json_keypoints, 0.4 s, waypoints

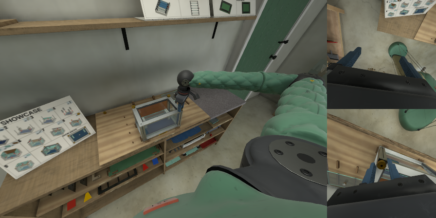R 543 -373 1051, 0 0 -100, -56 83 0, 34. L 496 601 1434, 0 0 -100, 0 -100 0, 110. Base. Head -27 43. Camera 131 -36 1535, 65 -33 -69, -45 -89 0
{"right": {"points": [542.6, -373.6, 1170.6, 557.9, -395.4, 1050.5, 527.8, -350.8, 1050.7]}, "left": {"points": [495.9, 601.4, 1553.8, 495.7, 536.2, 1433.9, 495.7, 666.2, 1433.8]}, "base": [0.0, 0.0, 0.000], "head": [-0.470, 0.756]}

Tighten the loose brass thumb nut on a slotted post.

{"right": {"points": [543.6, -372.8, 1170.6, 545.7, -382.3, 1050.6, 541.9, -362.7, 1050.6]}, "left": {"points": [496.1, 601.5, 1553.8, 495.8, 536.3, 1433.9, 495.7, 666.3, 1433.6]}, "head": [-0.467, 0.755]}
